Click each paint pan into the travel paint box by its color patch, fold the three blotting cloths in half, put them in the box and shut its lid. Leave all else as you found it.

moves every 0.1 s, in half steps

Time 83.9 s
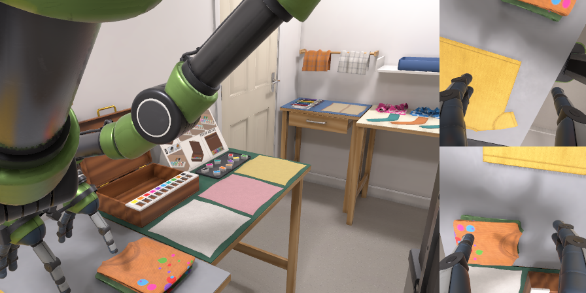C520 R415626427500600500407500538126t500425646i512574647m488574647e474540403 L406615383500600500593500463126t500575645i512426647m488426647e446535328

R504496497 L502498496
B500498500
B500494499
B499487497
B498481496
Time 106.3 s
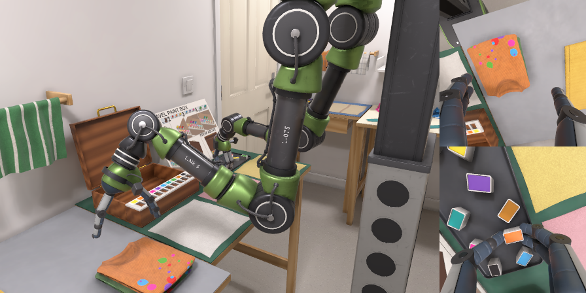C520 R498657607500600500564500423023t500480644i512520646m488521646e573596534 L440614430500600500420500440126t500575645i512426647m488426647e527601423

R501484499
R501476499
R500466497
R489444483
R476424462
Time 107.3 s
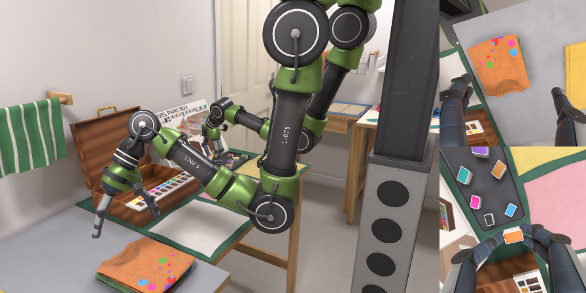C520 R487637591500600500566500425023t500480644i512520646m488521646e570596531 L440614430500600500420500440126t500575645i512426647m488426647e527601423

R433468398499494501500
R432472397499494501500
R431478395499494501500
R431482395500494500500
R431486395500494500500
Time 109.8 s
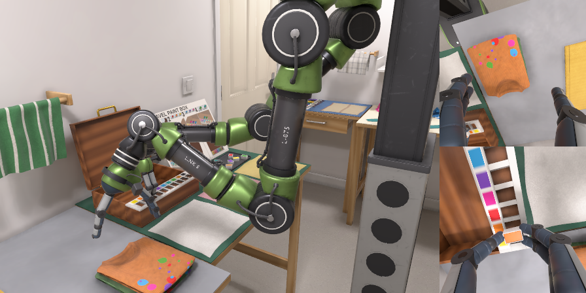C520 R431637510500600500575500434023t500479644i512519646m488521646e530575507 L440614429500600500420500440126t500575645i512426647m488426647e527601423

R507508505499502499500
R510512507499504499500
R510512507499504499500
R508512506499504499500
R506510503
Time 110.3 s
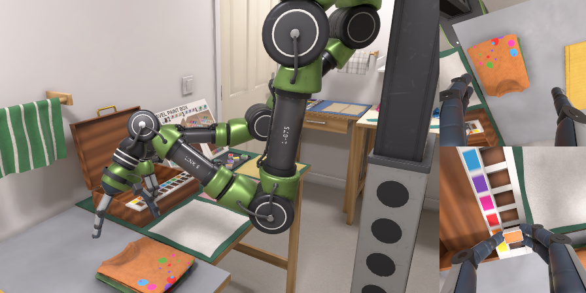C520 R432640511501600499574498433023t500479644i512519646m488521646e531575507 L440614429500600500420500440126t500575645i512426647m488426647e527601423

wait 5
R504498502
hold
hold
R503498503
hold
hold
hold
R503498500
R503500500
hold
R504502499
R504504499
R504506499
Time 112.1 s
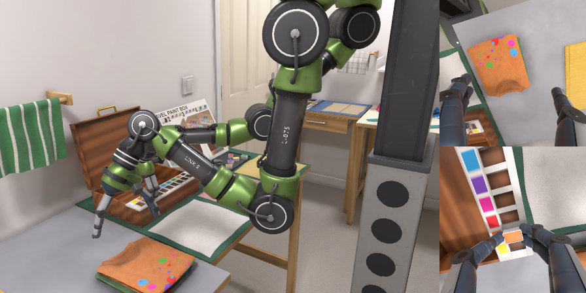C520 R432641511501600499574498432023t500479644i512519646m488521646e530575508 L440614429500600500420500440126t500575645i512426647m488426647e527601423

R503508500
R503510500
R504512499
R504514499
R504516499
R501500501500500500500
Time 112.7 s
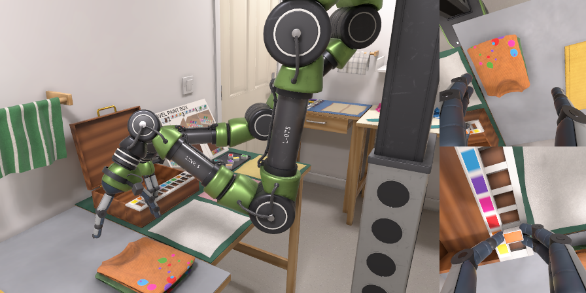C520 R432641511501600499574499432023t500480644i512519646m488521646e530575507 L440614429500600500420500440126t500575645i512426647m488426647e527601423

R503500500
hold
hold
hold
hold
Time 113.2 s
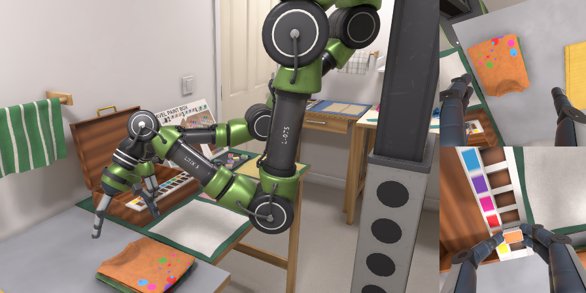C520 R432641511501600499574499432023t500479644i512519646m488521646e530575507 L439614429500600500420500440126t500575645i512426647m488426647e527601423

hold
R504500499499500499500
hold
R507502499
R507502499
hold
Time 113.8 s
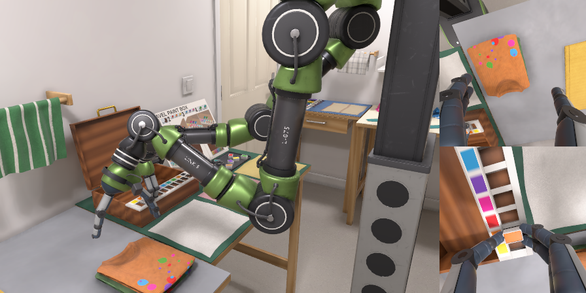C520 R432641511501600499574498432024t500479644i512519646m488521646e531575507 L440614429500600500420500440126t500575645i512426647m488426647e527601423

hold
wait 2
R506502500
R507500502
hold
hold
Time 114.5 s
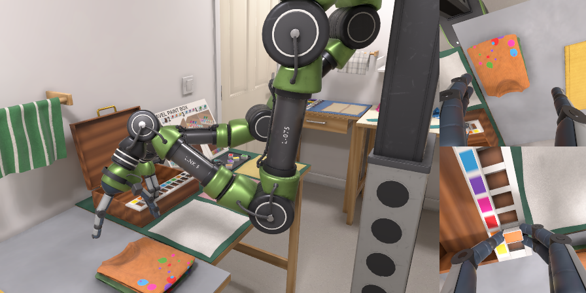C520 R433641511501600499574498432023t500479644i512519646m488521646e531576507 L440614429500600500420500440126t500575645i512426647m488426647e527601423

hold
R504502502
R504504502
hold
R504506502
hold
R504504502
R504502502
R506502500
R506500500
R503498500
R503500500
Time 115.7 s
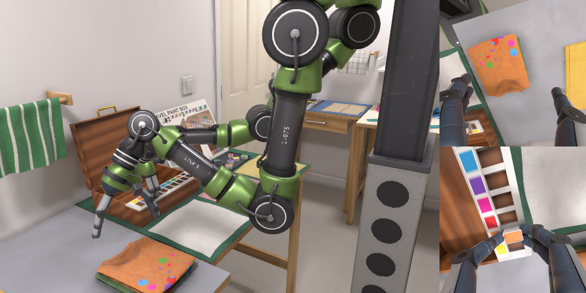C520 R433641511501600499574498432023t500479644i512519646m488521646e531576507 L439614429500600500420500440126t500575645i512426647m488426647e527601423

R503498500
R501498501
R501500501
R500502500
R500504500
hold
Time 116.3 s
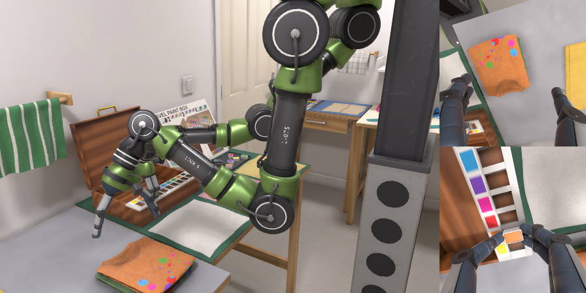C520 R433641511501600499574498432023t500480644i512519646m488521646e531575507 L440614429500600500420500440126t500575645i512426647m488426647e527601423

R503506500
Rt500517495i500482493m500484494
R503502503
hold
R504502504
R508500503
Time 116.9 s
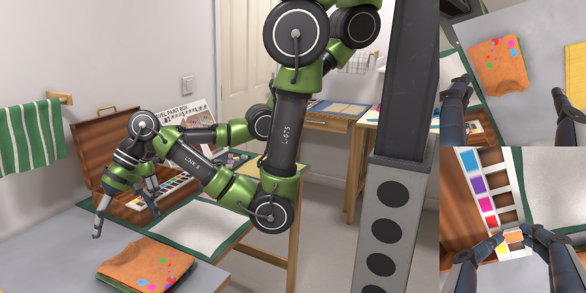C520 R432641511501600499574498432023t500480645i512519646m488521646e531576507 L440614429500600500420500440126t500575645i512426647m488426647e527601423

hold
R507500505
R507498502
R507500499
R507502499
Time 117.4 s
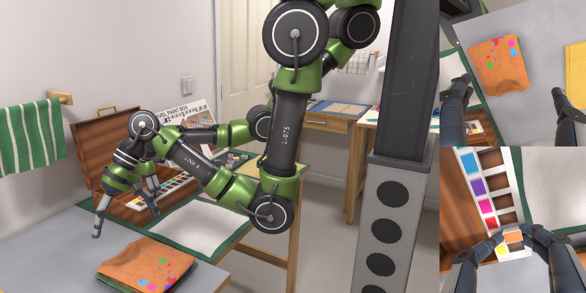C520 R433640511501600499574498432024t500479645i512519646m488520645e532576508 L440614429500600500420500440126t500575645i512426647m488426647e527601423

R504504499
R503504497
R503506497
hold
R504502496
R502502493
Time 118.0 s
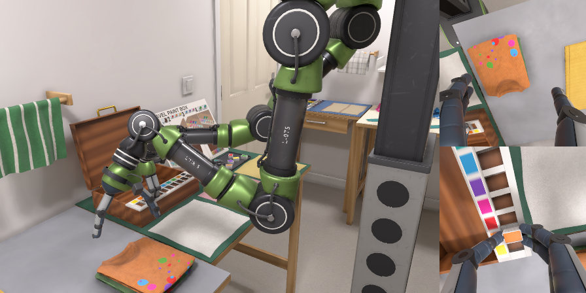C520 R433640511501600499574499432024t500479645i512519646m488520645e532576507 L440614430500600500420500440126t500575645i512426647m488426647e527601423

hold
R500498494
R500500497
R499498499
R497496500
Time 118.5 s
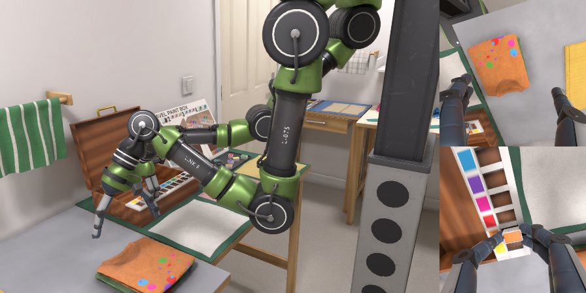C520 R433640510501600499574498432024t500479645i512519646m488520645e531576507 L440614429500600500420500440126t500575645i512426647m488426647e527601423

R499498501
R501502504
R503504503
R504508502
R506508503
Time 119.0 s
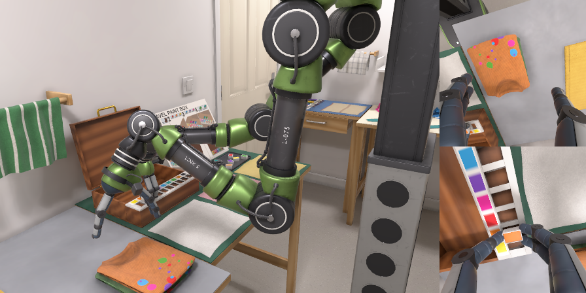C520 R432640510501600499574498432023t500479645i512519646m488520645e530575507 L440614429500600500420500440126t500575645i512426647m488426647e527601423

hold
R506506503
R505504506
R504504507
R504502507
R505500509
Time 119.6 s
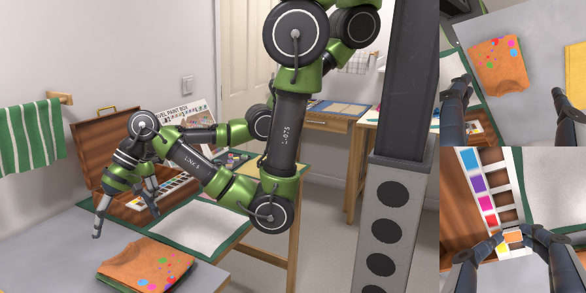C520 R432640510501600499574499433023t500479645i512519646m488520645e531575507 L440614429500600500420500440126t500575645i512426647m488426647e527601423

hold
Rt500518493i500483493m500486495
R506498503
R504500502
R503502500
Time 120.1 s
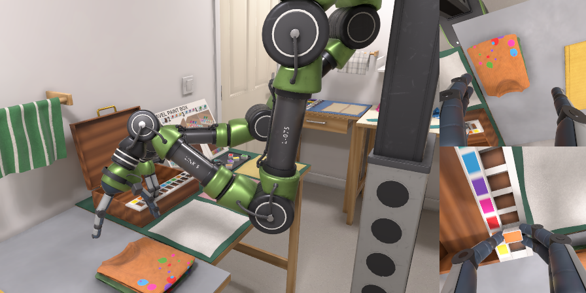C520 R433640511501600499574498432023t500479645i512519646m488520645e531576508 L440614429500600500420500440126t500575645i512426647m488426647e527601423

R501504499
R501506499
hold
R503506497
R503502497
R504502499
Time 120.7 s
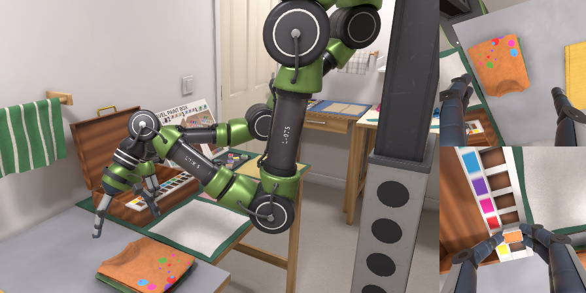C520 R432641511501600499574499432023t500479645i512519646m488520645e531575508 L440614430500600500420500440126t500575645i512426647m488426647e527601423

R504502499
R507498499
R509498498
hold
R508498500
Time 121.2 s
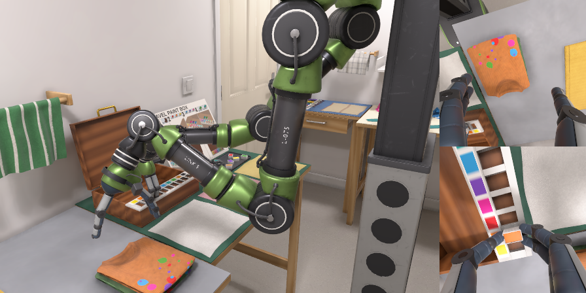C520 R433641511501600499574498432023t500479645i512519645m488520645e531576508 L440614429500600500420500440126t500575645i512426647m488426647e527601423

hold
R504500502
R503502500
R503506500
hold
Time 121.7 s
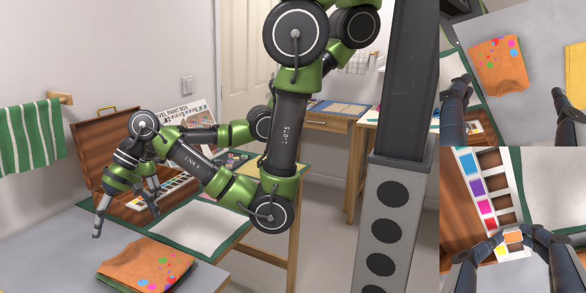C520 R433641511501600499574498432023t500479645i512519646m488520645e532577508 L440614429500600500420500440126t500575645i512426647m488426647e527601423

R501506501
hold
R503504500
R504502499
hold
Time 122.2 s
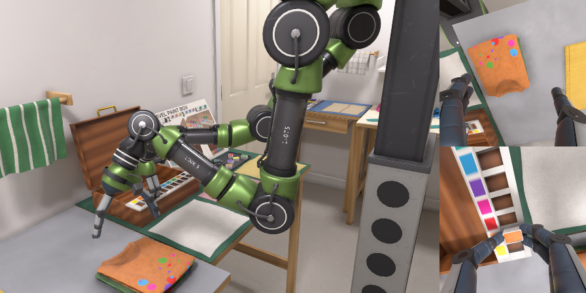C520 R433641511501600499574499432023t500479644i512519646m488520645e532576508 L440614429500600500420500440126t500575645i512426647m488426647e527601423

R504504499
hold
R504506499
hold
R504504496
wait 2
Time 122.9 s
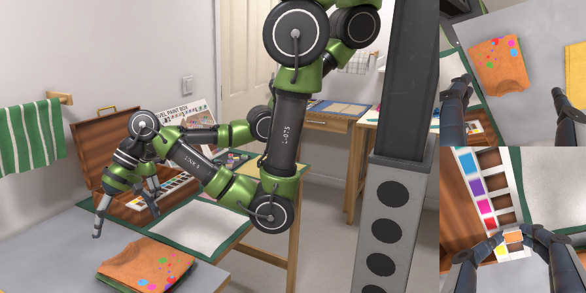C520 R433641511501600499574499432023t500479644i512519645m488520645e532577507 L440614429500600500420500440126t500575645i512426647m488426647e527601423

R504504499
R504504502
R504506502
R504504499
R504502496
R503502497
R503504497
R503506500
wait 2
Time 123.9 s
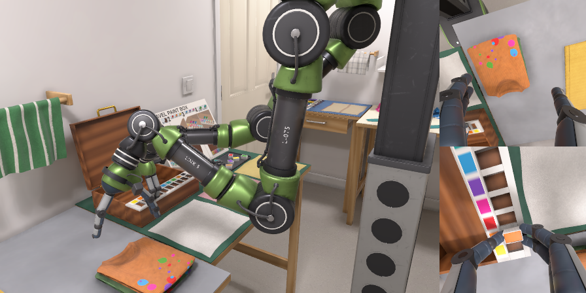C520 R433641511501600499574499432023t500479644i512519645m488520645e532576507 L440614429500600500420500440126t500575645i512426647m488426647e527601423

R502504496
R500504494
hold
R497500494
R497500497
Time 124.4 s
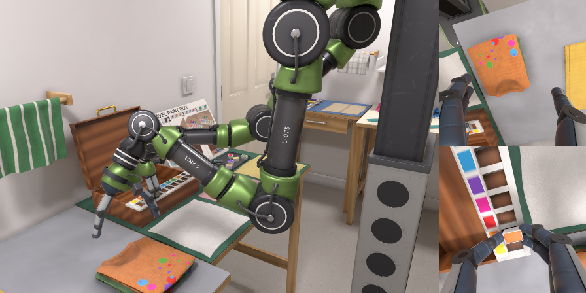C520 R433641510501600499574498432023t500479644i512519645m488520645e531576507 L440614429500600500420500440126t500575645i512426647m488426647e527601423

hold
R499498499
R501498501
R503502503
R503504503
hold
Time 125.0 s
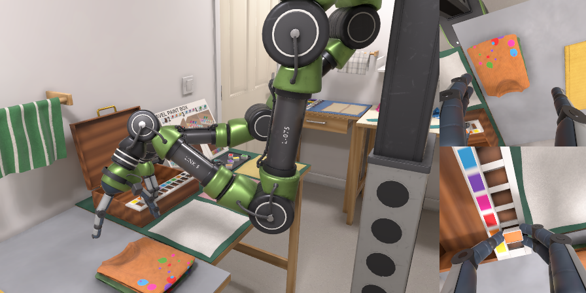C520 R432641510501600499574498432023t500479644i512519645m488520645e530575507 L440614429500600500420500440126t500575645i512426647m488426647e527601423

R504506502
R504506504
R504504504
R501502504
R503502506
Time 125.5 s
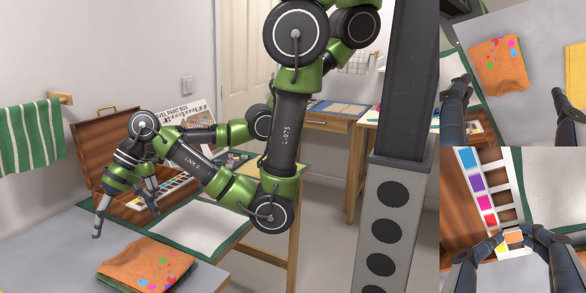C520 R432641510501600499574498432023t500480644i512519646m488520645e530575507 L440614429500600500420500440126t500575645i512426647m488426647e527601423

R501500507
R502500509
R503500506
R504498504
hold
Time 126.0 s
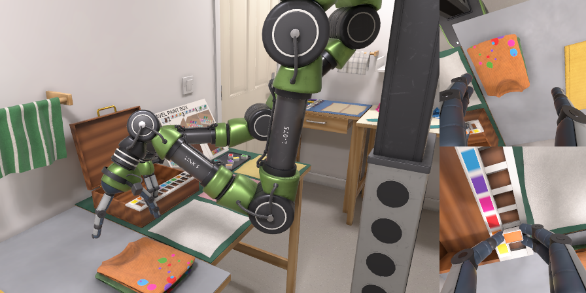C520 R432641511501600499574498432023t500479644i512519645m488520645e530575508 L440614429500600500420500440126t500575645i512426647m488426647e527601423

R503500503
R503504500
hold
R503506500
R501506499
R503504500
R504502502
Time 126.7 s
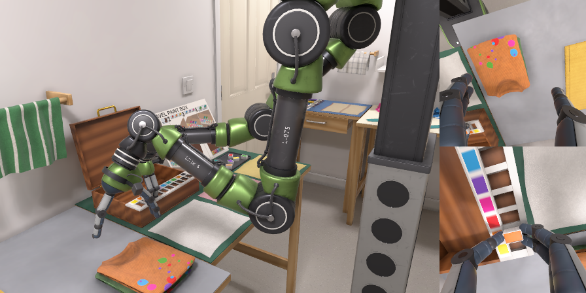C520 R432641511501600499574499432023t500479644i512519646m488520645e530575508 L440614429500600500420500440126t500575645i512426647m488426647e527601423

R506502500
R506500500
R507498502
R507500505
R508498503
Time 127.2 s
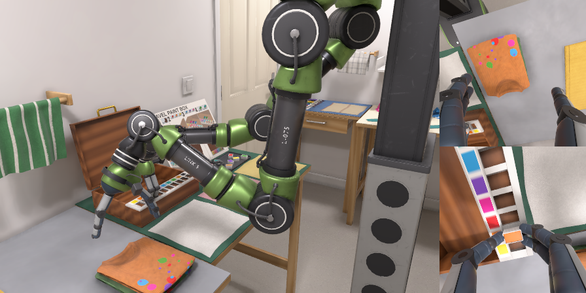C520 R432641511501600499574498432023t500479644i512519645m488520645e531576508 L439614429500600500420500440126t500575645i512426647m488426647e527601423

R510498502
R506500500
R503502500
R503504500
R501504499
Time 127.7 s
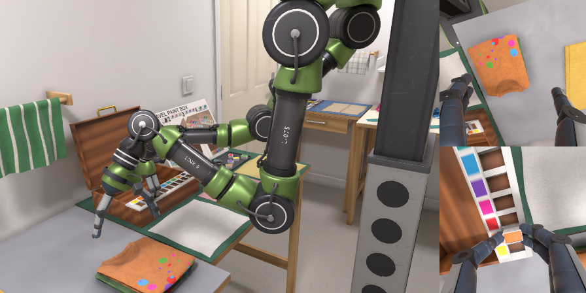C520 R433641512501600499574498432023t500479644i512519645m488520645e531576508 L440614429500600500420500440126t500575645i512426647m488426647e527601423

R500506500
R500504500
R503502497
hold
R506500497
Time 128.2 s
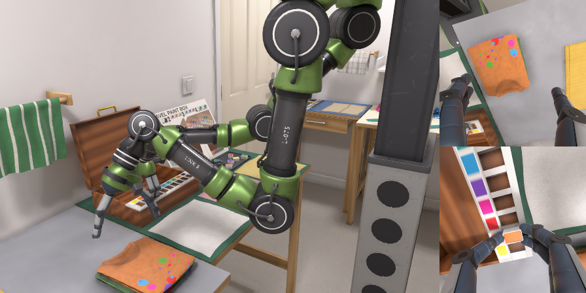C520 R433641511501600499574498432023t500479644i512519645m488520645e531576508 L440614429500600500420500440126t500575645i512426647m488426647e527601423

R504498496
R506498495
R507498496
R507496496
R504498499
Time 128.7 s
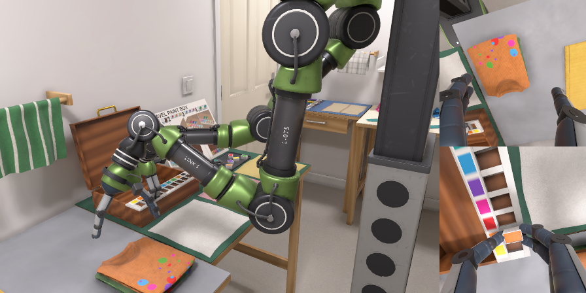C520 R434640510501600499574498432023t500479645i512519645m488520645e532577507 L440614429500600500420500440126t500575645i512426647m488426647e527601423

R503502500
R501506501
R503508500
R501508501
hold
R503506503
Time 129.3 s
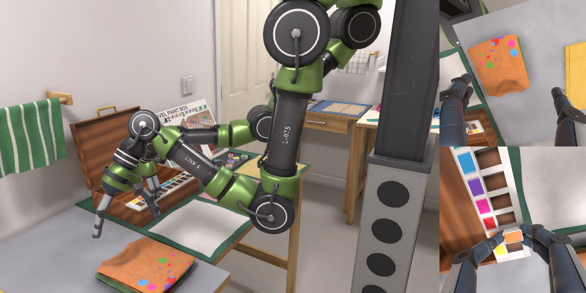C520 R434641511501600499574499432023t500480644i512519646m488520645e532576507 L440614429500600500420500440126t500575645i512426647m488426647e527601423

R503504500
hold
R503504497
hold
R504504499
hold
R503502497
R499502496
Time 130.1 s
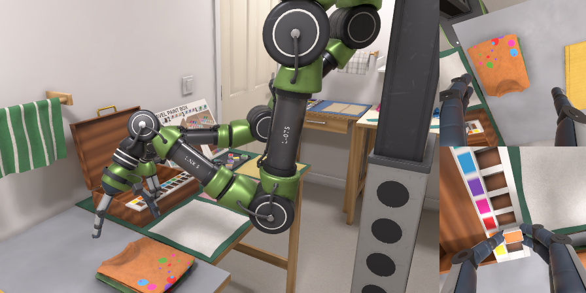C520 R434641510501600499574499432023t500480644i512519646m488521645e532577507 L440614429500600500420500440126t500575645i512426647m488426647e527601423

hold
R499498499
R499500499
R499500501
R498498504
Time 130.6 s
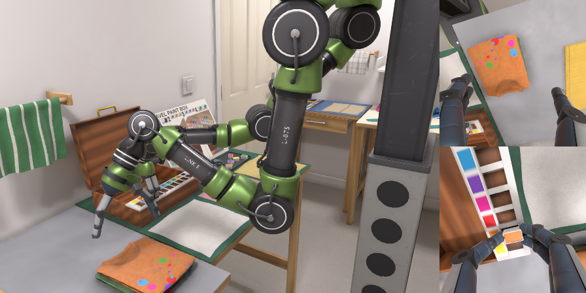C520 R433641510501600499574498432023t500480644i512519646m488521645e531576507 L440614429500600500420500440126t500575645i512426647m488426647e527601423

hold
R503502506
hold
R504504502
R504506502
hold
